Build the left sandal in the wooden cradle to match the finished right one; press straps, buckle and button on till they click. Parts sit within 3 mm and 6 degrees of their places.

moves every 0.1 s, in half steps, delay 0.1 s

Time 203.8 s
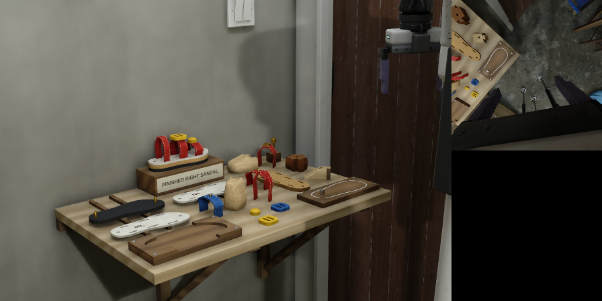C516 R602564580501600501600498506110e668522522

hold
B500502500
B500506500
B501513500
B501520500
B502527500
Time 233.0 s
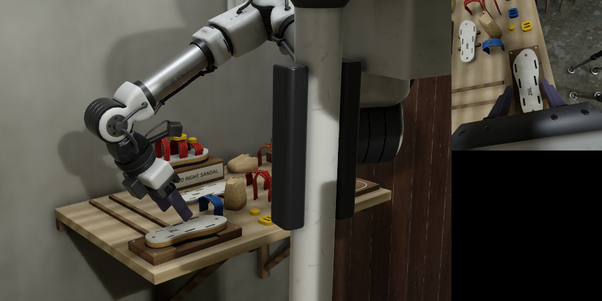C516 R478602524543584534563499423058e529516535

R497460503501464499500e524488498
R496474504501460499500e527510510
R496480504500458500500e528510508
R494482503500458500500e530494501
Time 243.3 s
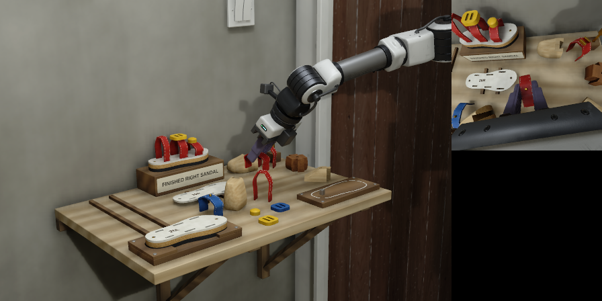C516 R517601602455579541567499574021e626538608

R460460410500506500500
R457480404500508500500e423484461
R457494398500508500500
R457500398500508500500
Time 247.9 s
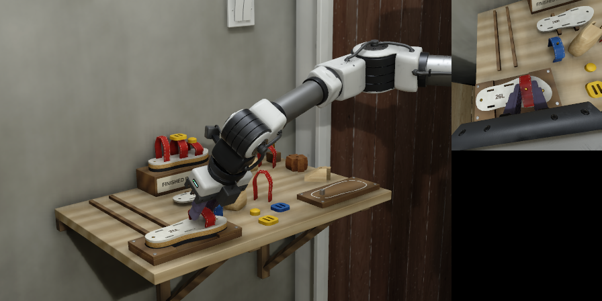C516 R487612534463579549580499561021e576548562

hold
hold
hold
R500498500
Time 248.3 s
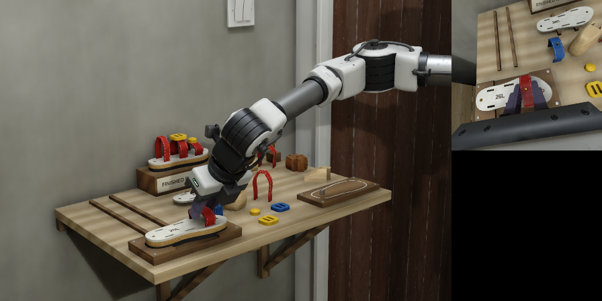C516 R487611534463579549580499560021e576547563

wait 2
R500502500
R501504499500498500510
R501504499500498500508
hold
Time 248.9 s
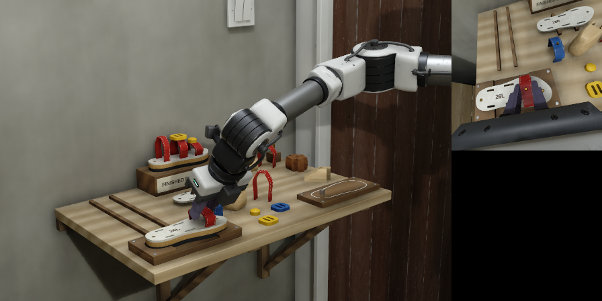C516 R487612534463579549579499561021e576548563

hold
hold
hold
R500496503
R500478503
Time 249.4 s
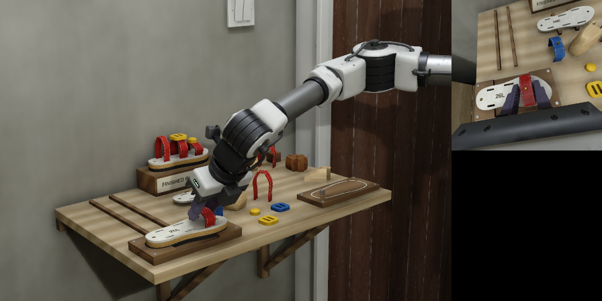C516 R487612534463579549579499561029e576548563

R500456503500500500505
R506430514
R512418534501496501500
R522434566501492501500
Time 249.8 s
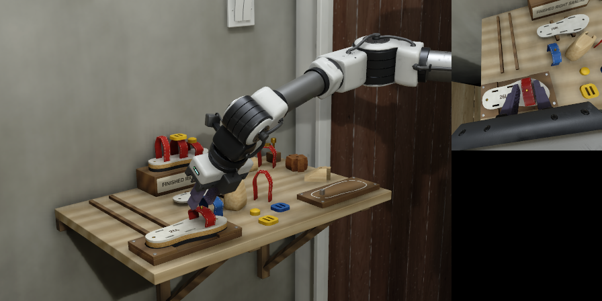C516 R488600537462579549579499562029e578541566

R532464593503488503500
R538490610504486501500
R539500611504484501500
R538504610503484503500e581486583
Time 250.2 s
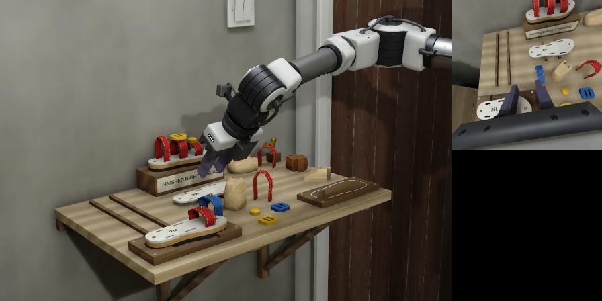C516 R494595554457577547573499568034e591537584

R538504610504484504500
R539504611504484504500
R539504611503484503500
R538502613501486504500
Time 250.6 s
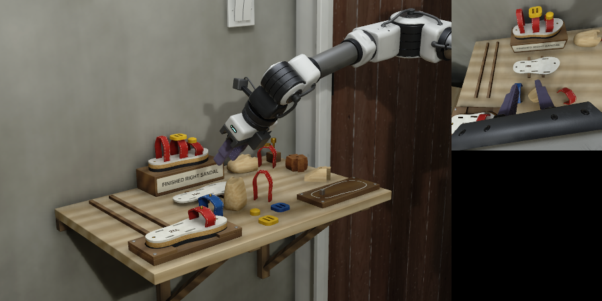C516 R502596576450575544565499576034e608535598

R538502610501486504500
R538502610503486503500
R538502610503484503500e587500535
R538504610503484506500e588502531
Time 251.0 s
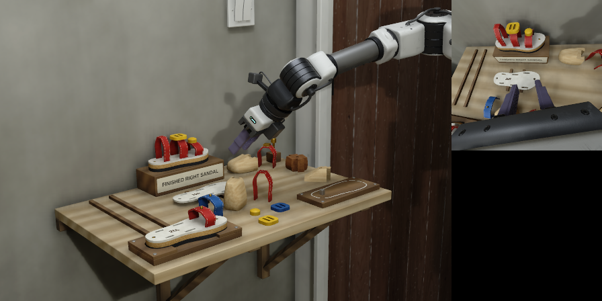C516 R509596598445573540557499582034e626535608

R539504611503484506500e585502525
R539504611501484504500
R539502611501486504500
R538502610501486504500
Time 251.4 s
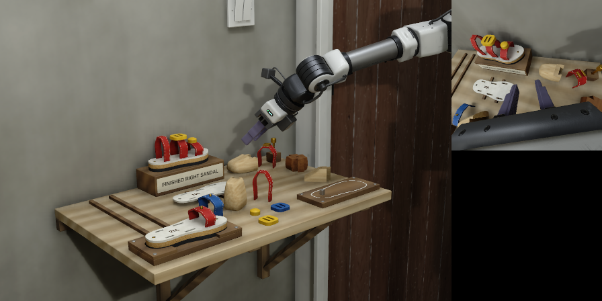C516 R518597623437571533547500588034e642536612

R538504607503486506500
R536512603504486504500
R532524590503488503500
R520534559501492501500
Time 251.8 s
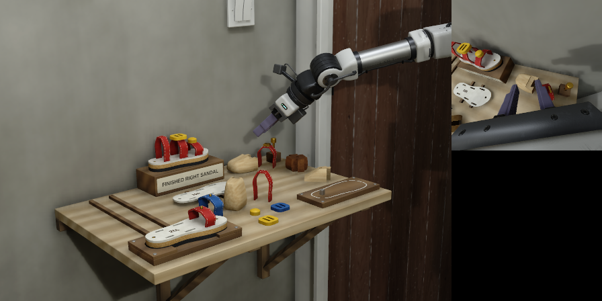C516 R524599642433568529539499592034e651540614

R509538525
R501528504500498500500
hold
hold
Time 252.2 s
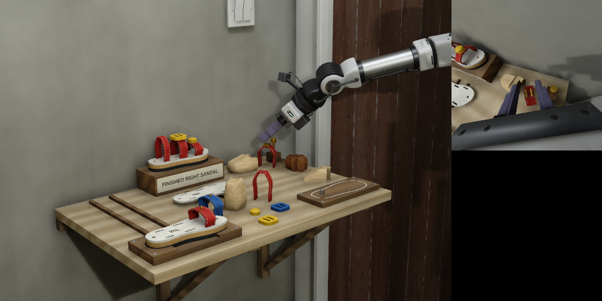C516 R526605647432568527536500593034e652544614

hold
hold
R500518500
R501534499e496516501
R501542499e493518501
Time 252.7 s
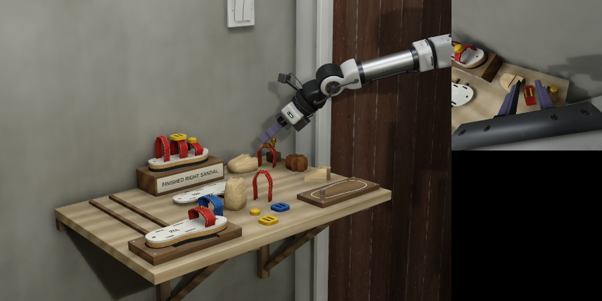C516 R526607647432568527536499593034e652545614

R500532500
R500520500
hold
hold
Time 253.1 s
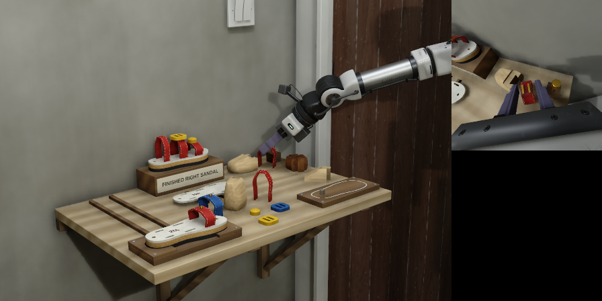C516 R527613647432568527536499593034e651547614

R500500500499500501466
hold
hold
hold
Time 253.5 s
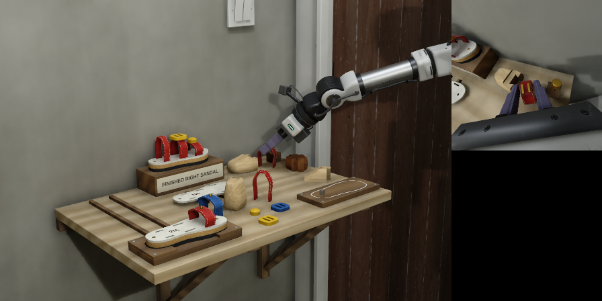C516 R527613647431568527536500593022e651548614

hold
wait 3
R500480500
R499458496
R491434477500502500500
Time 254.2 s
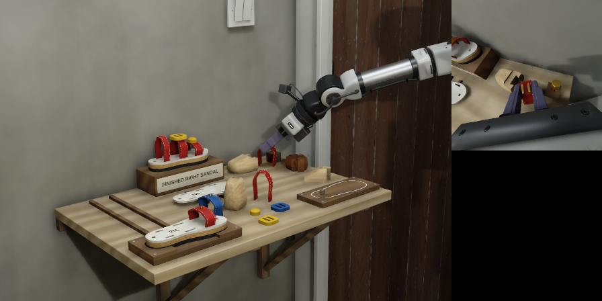C516 R526608646431568527536500593021e652545614

R481428453500506500500
R468442427500510500500
R461466408500512500500
R458484397500514500500e453490493
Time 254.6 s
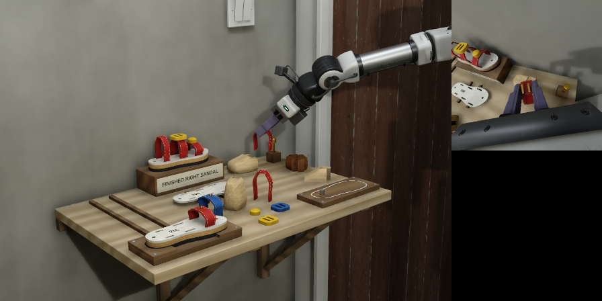C516 R521598634433568530542500591021e648539613

R457488396500514500500e442490490
R457490396500514500500
R457490396500514500500
R458492394500514500500
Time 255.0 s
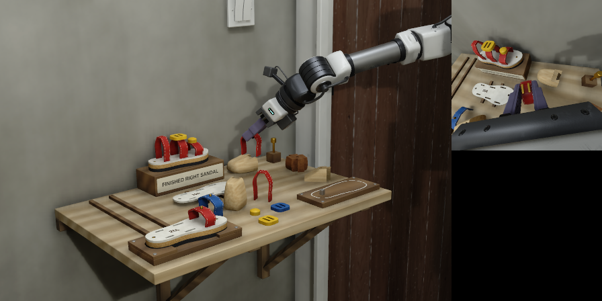C516 R513596613436568537550500586021e636538611

R455490394500514500500
R455492394500514500500e415496469
R457492396500514500500e409492461
R460490396500514500500
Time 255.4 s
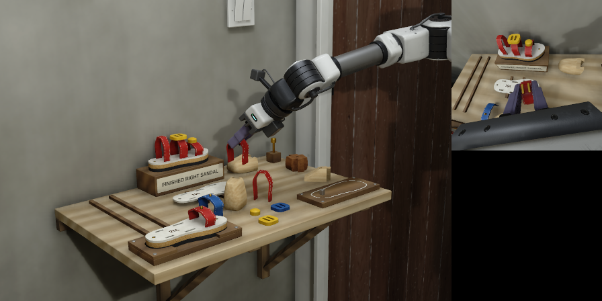C516 R504594592440567543559500581021e619538605

R458490394500514500500
R458490394500512500500
R457490396500512500500
R457490396500514500500
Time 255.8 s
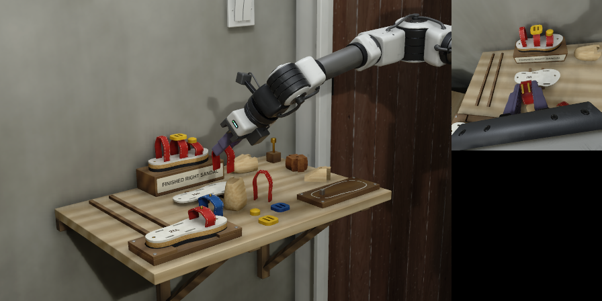C516 R496592571444567548566500575021e601538594

R457490396500514500500
R458490394500514500500
R458490394500514500500
R458492394500514500500
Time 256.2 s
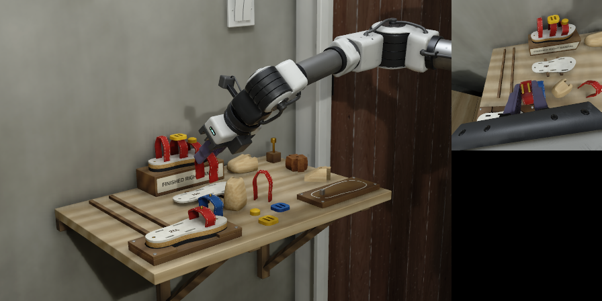C516 R487590550450568554573500568021e585539576

R458496397500512500500
R464510411500510500500
R473528431500508500500
R481544456500506500500
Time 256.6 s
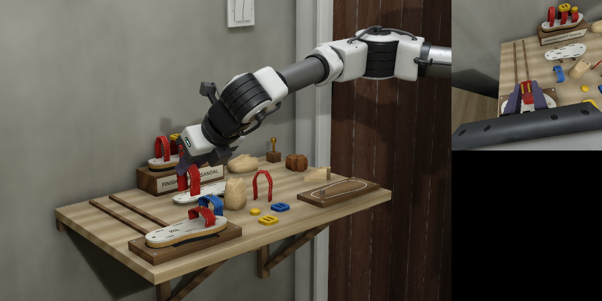C516 R480593531455568558578500562021e574542558

R489550475
R494550489499502501500
R499542496
R500526500
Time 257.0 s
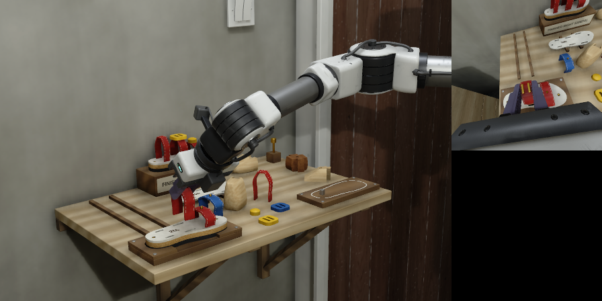C516 R479601528455568558579500561021e572548553

hold
R500502500
hold
hold
R500506500501500499500
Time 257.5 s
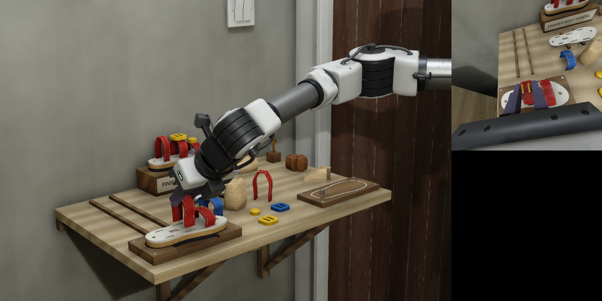C516 R478602528455568558579501561021e572549553

R500510500
R501514499
R501512499
R500512500
